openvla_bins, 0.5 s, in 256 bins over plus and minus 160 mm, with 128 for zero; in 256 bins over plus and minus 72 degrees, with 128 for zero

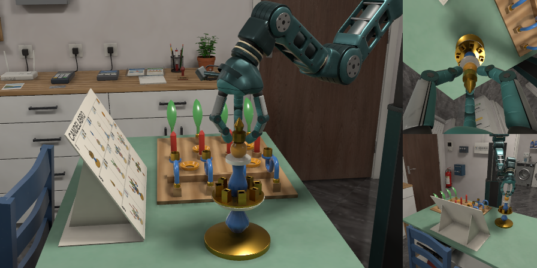R 78 1 962, 1 95 32, 88 -16 44, 33, tips 0 -25 152, 21 12 152, -21 12 152. Base. Camera 571, -1 -95 -32

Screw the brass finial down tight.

128 128 129 128 129 128 38 128 132 129 124 125 128 133 125 129 128 128 128
